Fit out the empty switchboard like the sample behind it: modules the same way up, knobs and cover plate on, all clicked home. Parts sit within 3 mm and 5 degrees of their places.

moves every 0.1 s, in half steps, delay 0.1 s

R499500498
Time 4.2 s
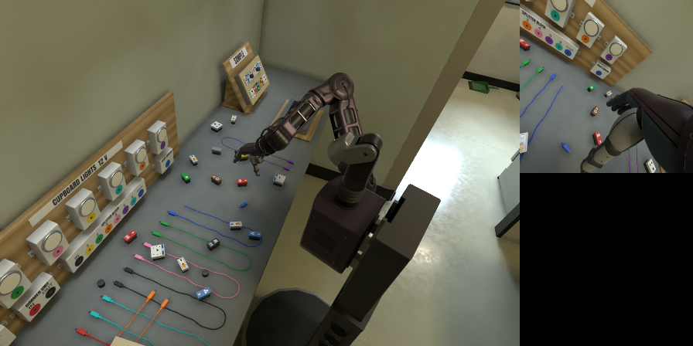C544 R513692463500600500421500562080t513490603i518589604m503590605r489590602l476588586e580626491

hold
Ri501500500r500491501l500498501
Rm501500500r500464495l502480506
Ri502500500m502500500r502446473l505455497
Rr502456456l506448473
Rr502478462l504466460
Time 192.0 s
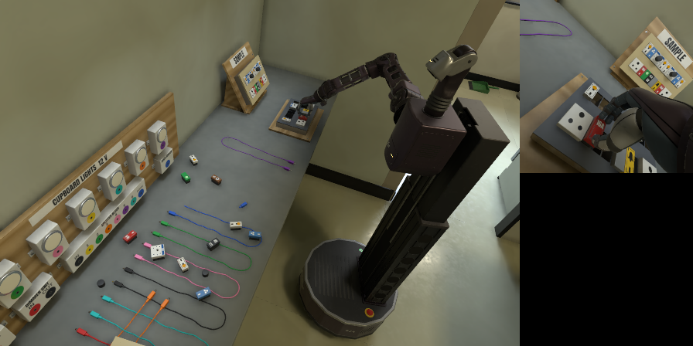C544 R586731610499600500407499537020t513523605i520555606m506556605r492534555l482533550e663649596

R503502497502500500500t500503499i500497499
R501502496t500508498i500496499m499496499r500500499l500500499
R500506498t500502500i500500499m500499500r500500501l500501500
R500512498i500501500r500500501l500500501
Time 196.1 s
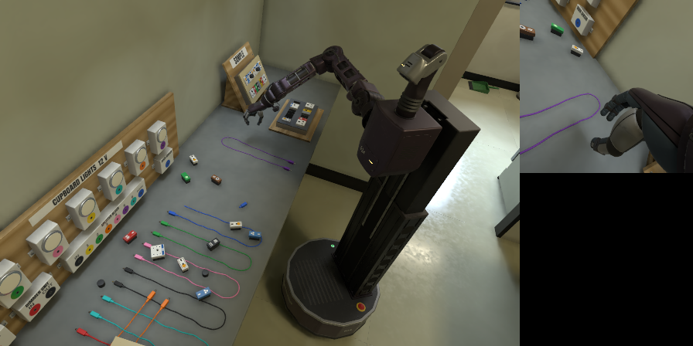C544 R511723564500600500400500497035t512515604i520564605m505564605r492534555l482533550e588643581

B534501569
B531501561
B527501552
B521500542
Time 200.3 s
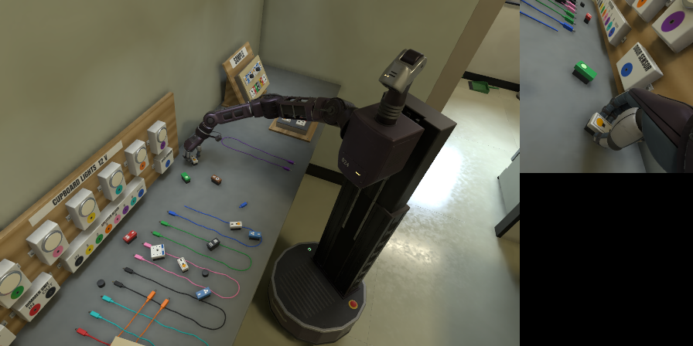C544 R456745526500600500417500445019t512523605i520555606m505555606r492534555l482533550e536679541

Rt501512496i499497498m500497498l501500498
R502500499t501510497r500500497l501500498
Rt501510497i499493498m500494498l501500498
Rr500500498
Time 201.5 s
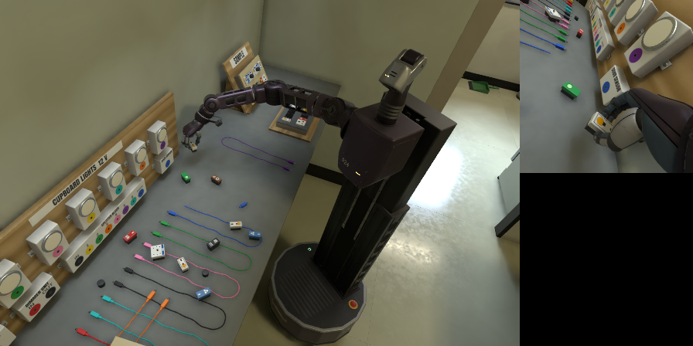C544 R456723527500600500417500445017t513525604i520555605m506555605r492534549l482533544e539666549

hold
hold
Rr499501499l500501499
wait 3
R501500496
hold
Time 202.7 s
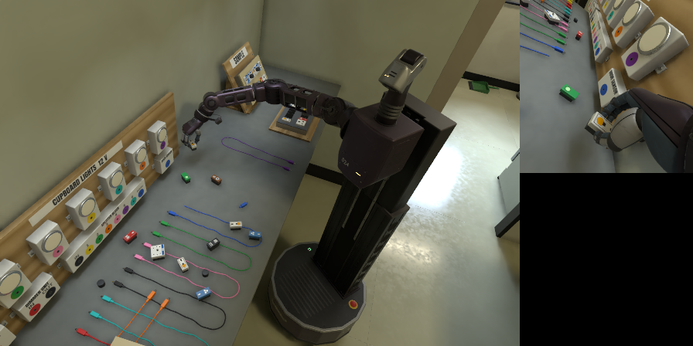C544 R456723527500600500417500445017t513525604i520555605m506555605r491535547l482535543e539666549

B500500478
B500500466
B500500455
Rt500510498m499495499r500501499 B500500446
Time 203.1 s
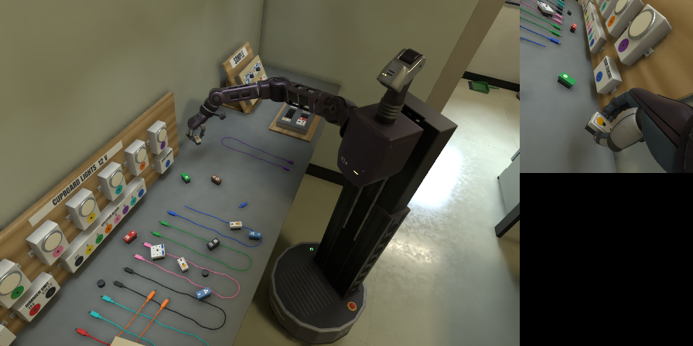C544 R464723546500600500411500455017t513525604i520555605m506555605r491535547l482535543e547666557

B500500438
B500500431
B500500425
B500500421
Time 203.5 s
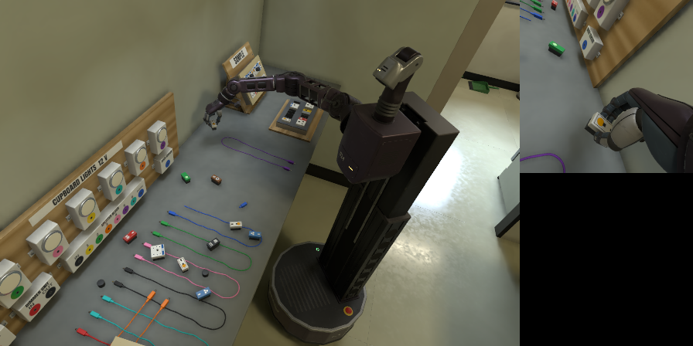C544 R480723574500600500404500471017t512525604i520555605m505555605r491536547l482535543e566666571

B500500421
B500500422
B500500423
B500500427
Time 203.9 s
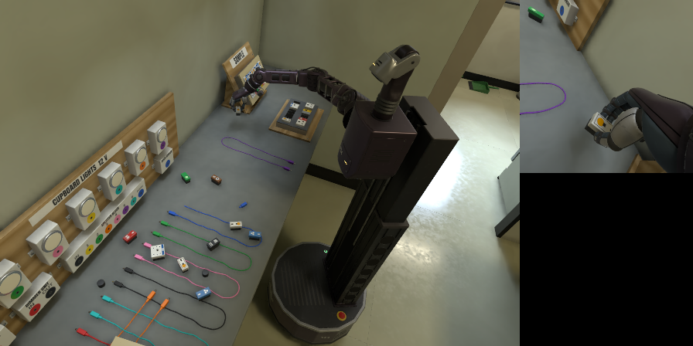C544 R509723605500600500400500495017t512525604i520555605m505555605r491536547l482535543e592666582

B500500433
B500500440
B500500448
B500500458
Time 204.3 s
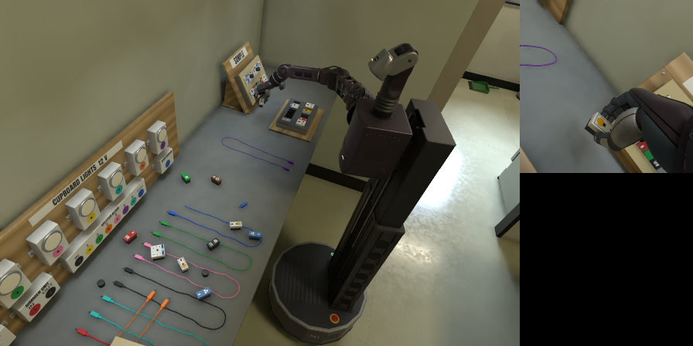C544 R536723624500600500401500513017t512525604i520555605m505555605r491536547l482535543e613666587

B500500469
B500500481
hold
hold
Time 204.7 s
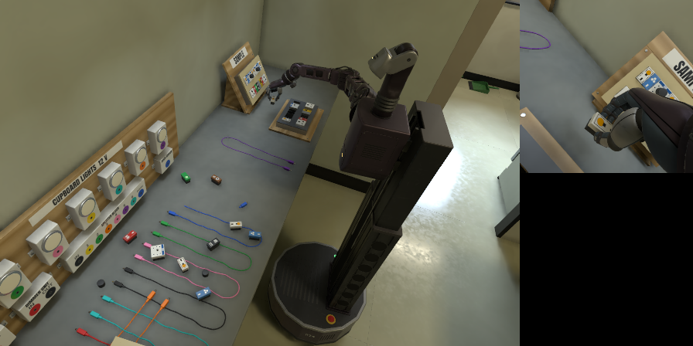C544 R547723630500600500402500519017t512525604i520555605m505555605r491536547l482535543e621666587

hold
R509498504500514500500 B500500499
R524498512500532500500
R542498524500554500500
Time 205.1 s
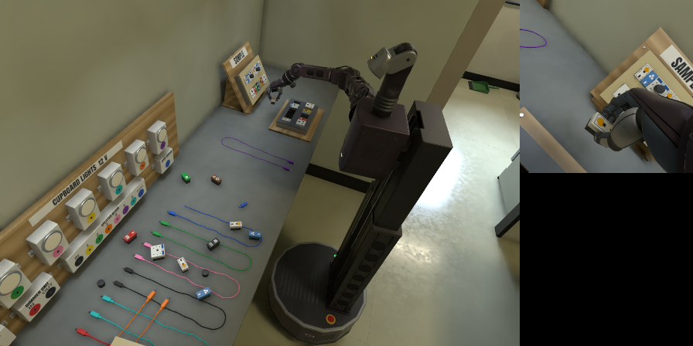C544 R548723631500600500404500529017t512525604i520555605m505555605r491536547l482535543e624664588

R554498531500572500500
R557498536500580500500
R559498537500584500500
R559498539500586500500
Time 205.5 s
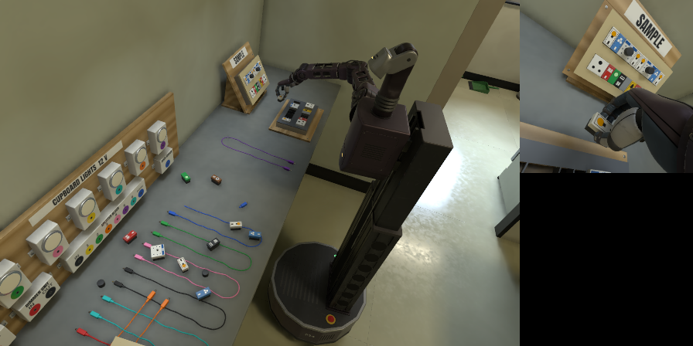C544 R560723639500600500433501574017t512525604i520555605m505555605r491536547l482535543e629655588

R559498539502586500500
R559498539502586500500
R561498539502586500500
R561500539500586500500
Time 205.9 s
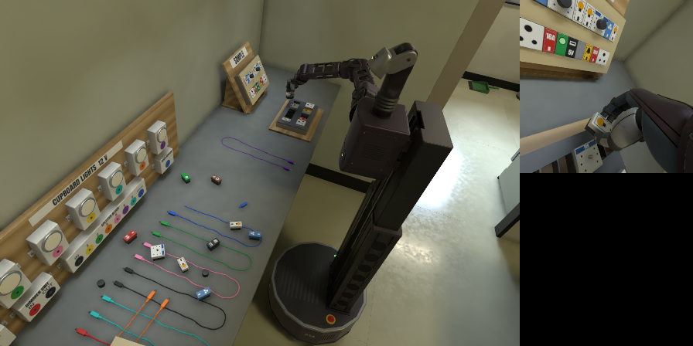C544 R572723647500600500486500599017t512525604i520555605m505555605r491536547l482535543e629655588

R557502536500582500500
R545512527500564500500
R531522516500546500500
R515526506500524500500
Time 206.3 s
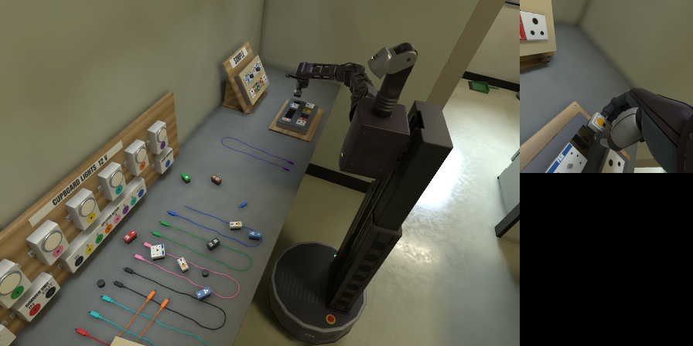C544 R582725654500600500532500595017t512525604i520555605m505555605r491536547l482535543e625662588

R506522499
R500512498
hold
R499500496
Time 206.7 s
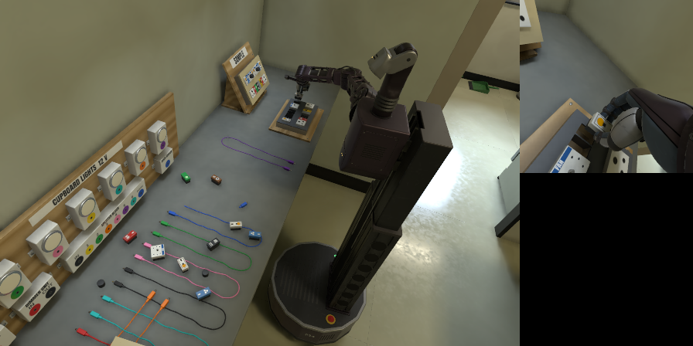C544 R583728654500600500536500593017t512525604i520555605m505555605r491536547l482535543e624665587

hold
hold
R499500498
R499504498498502500500
R497514497
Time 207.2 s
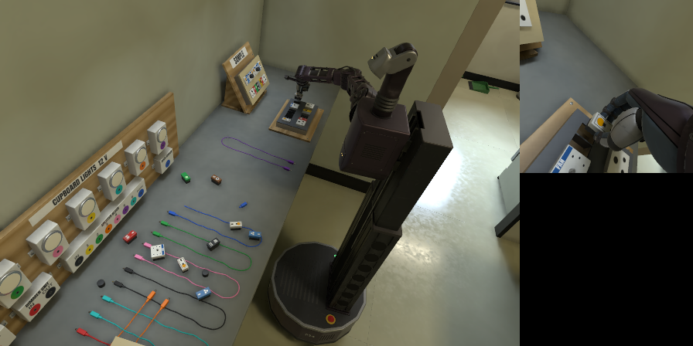C544 R582729654500600500536500593017t512525604i520555605m505555605r491536547l482535543e623666587

R497520495
R497524495500500498500
R501522496i500495499
R500516498
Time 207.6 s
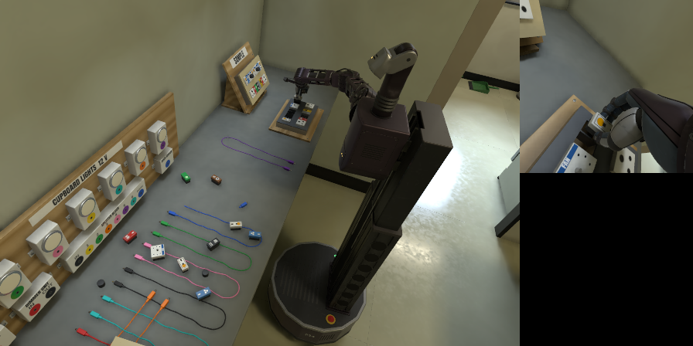C544 R582733654501600500536500593017t512525604i520555605m505555605r491536547l482535543e621669587

R500508498
R499502498
hold
hold
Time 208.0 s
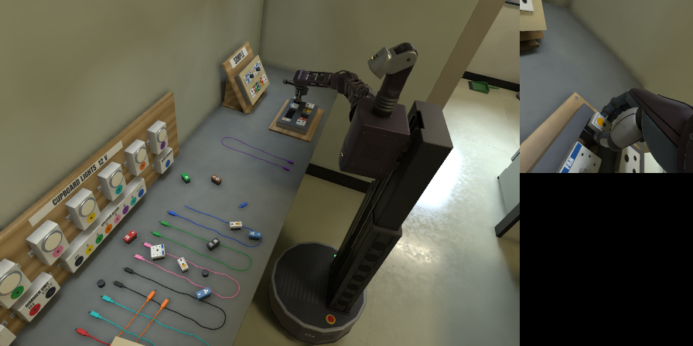C544 R582735654501600500536500593017t512525604i520555605m505555605r491536547l482535543e621670586

hold
hold
R499498496
hold
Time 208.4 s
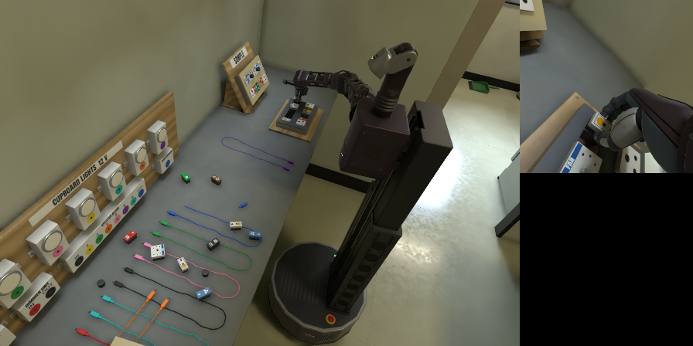C544 R582735654501600500537500593017t512525604i520555605m505555605r491536547l482535543e621670586

hold
R499500498
R499504498t501508498i500496499m500496499
Rt500503500i500499500m500499500
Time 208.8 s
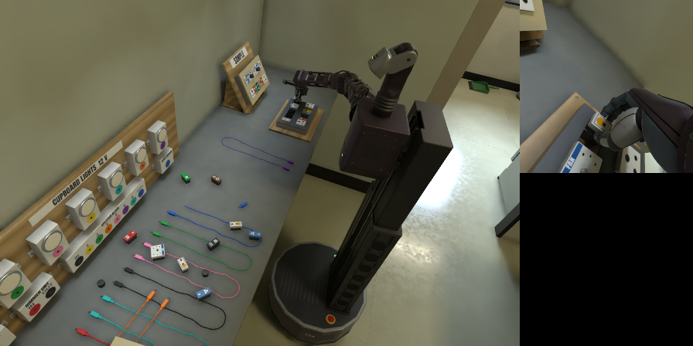C544 R582735654501600500537500593017t512525604i520555605m505556605r491536547l482535543e620670586

Rt500499500i500501500m500501500
R499498496t500497500i500503500m500503500
R499492496t500495500i500505500m500505500
R500476498
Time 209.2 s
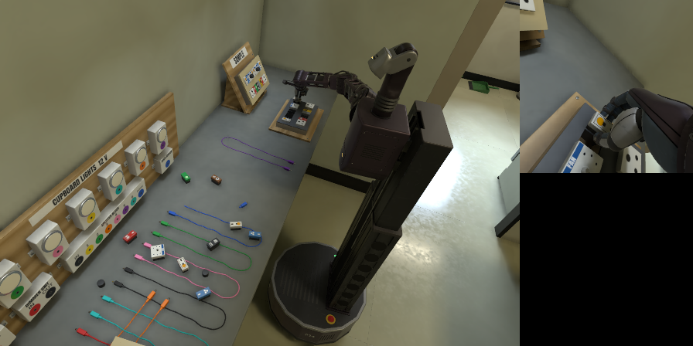C544 R582735653501600500536500593023t512522605i521558606m505559605r491536547l482535543e621670586

R500462498t501506500i499494500m500495500r500498509l501498508
R502472499t501507500i499494500m500495500
R502490499498500501500i500493500m500494500
R504500501t500506500i500493500m500494500l500500502
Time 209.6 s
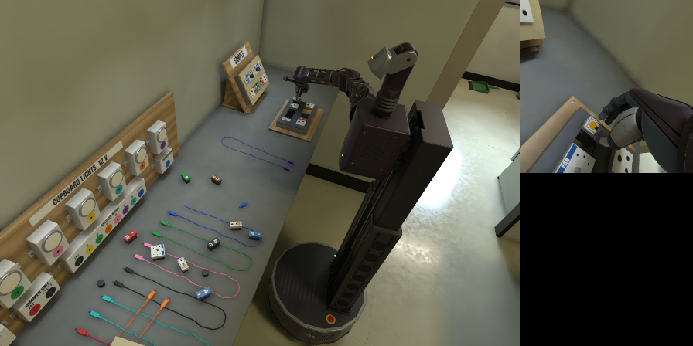C544 R582730654500600499536501593014t513527605i520554606m505555606r491534555l482533550e622667587

Rt500505500i500494500
R502502500500500502500t500505500i500493500m500494500
R502502500t500505500i500493500m500494500
Rt500505500i500493500m500494500
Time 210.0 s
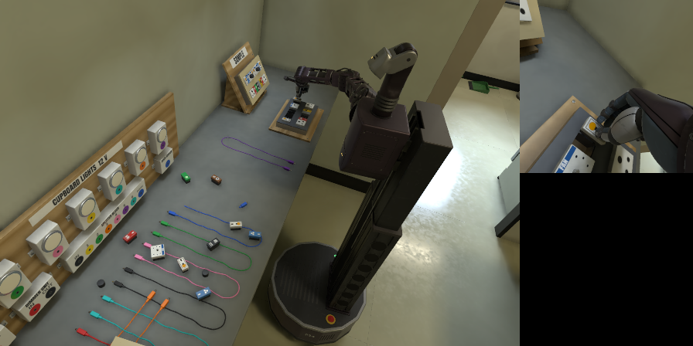C544 R582731654499600498536502593002t513532605i520547606m505548606r491534556l482533550e622667587

R502502499t500505500m500494500
R500508498t500504499i499496499m500498499
R501514496t501508497i499496498m500496498r500500499l500500499
R499520496t501509497i499495498r500500498l500500498
